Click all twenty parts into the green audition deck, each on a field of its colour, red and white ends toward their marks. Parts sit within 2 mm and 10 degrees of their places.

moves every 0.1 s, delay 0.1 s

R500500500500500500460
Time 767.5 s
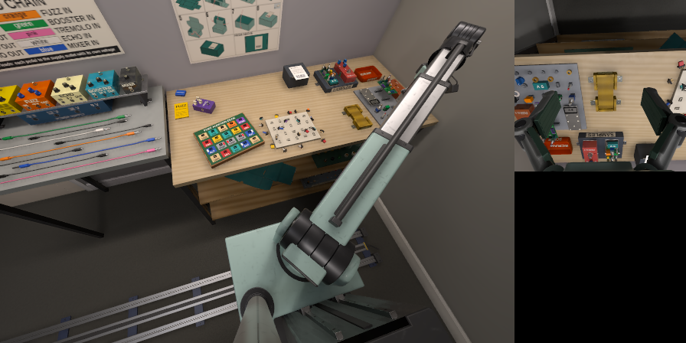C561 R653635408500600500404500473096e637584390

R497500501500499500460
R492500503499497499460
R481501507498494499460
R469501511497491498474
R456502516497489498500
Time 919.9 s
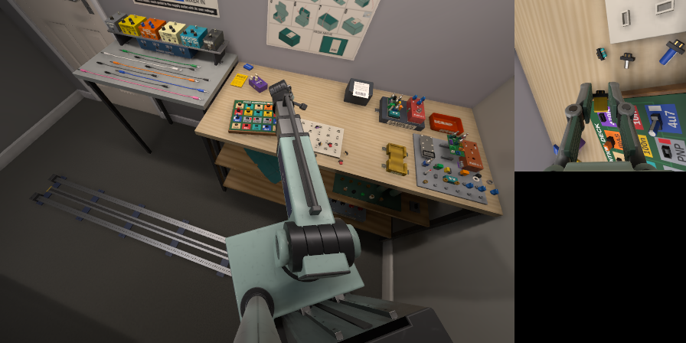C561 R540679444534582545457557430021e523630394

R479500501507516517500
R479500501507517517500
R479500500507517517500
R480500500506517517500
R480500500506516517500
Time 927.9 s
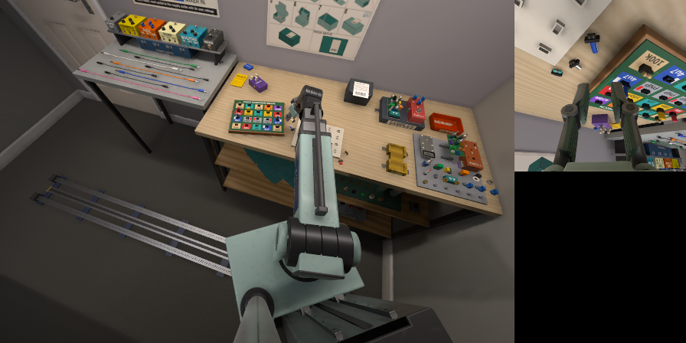C561 R545677424483590540414506450028e553625376

R552500461494475495500
R551500461494476495500
R550503462493476496500
R548506464493476496500
R543512468493476496500
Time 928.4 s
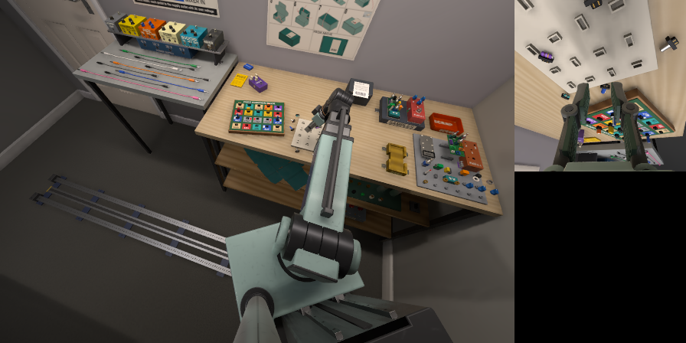C561 R567678408476594525437505422028e574624370

R536516474494477496500
R525515481495480496500
R517512488496485497500
R509507494
hold
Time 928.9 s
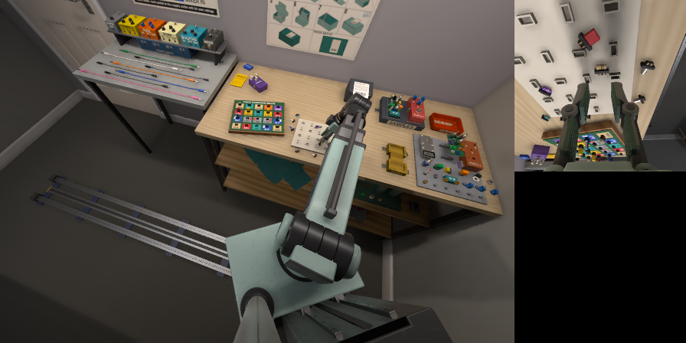C561 R580683398476596511462501407028e583627370

R501501499499499499500
hold
hold
hold
R500510501
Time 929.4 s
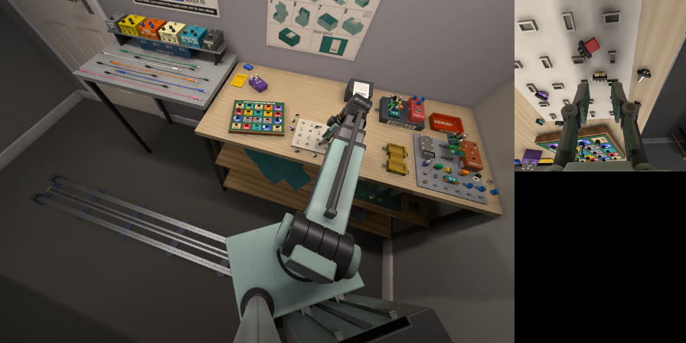C561 R580683398476597509464500407028e583627370

R500519501
R500523500500499501500
R500520500
R501512500
hold
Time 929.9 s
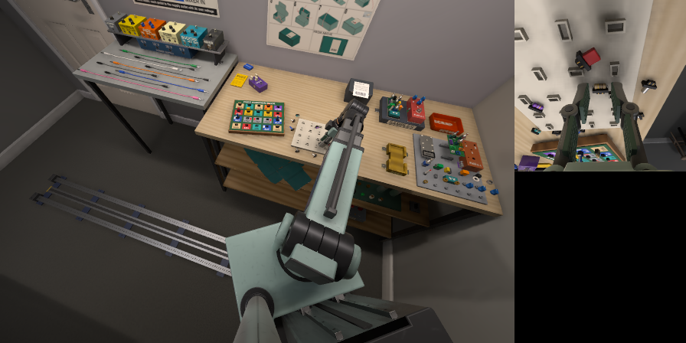C561 R580691398475597509465500406028e583633371

hold
hold
R500500500500500499472
hold
hold
hold
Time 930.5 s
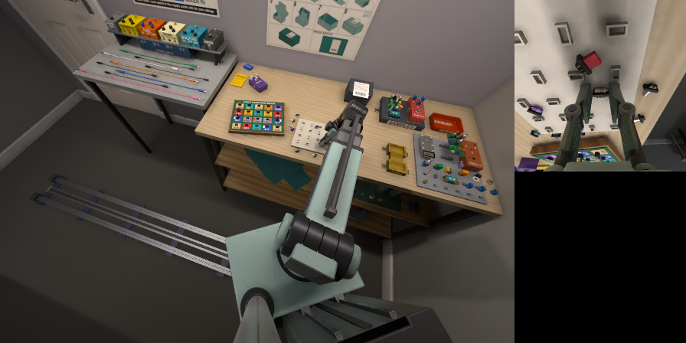C561 R581691398476597509465500406021e583634371

hold
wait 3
R500495500
R499488500501500500500
R496478500502498498500
R492471501504495495500
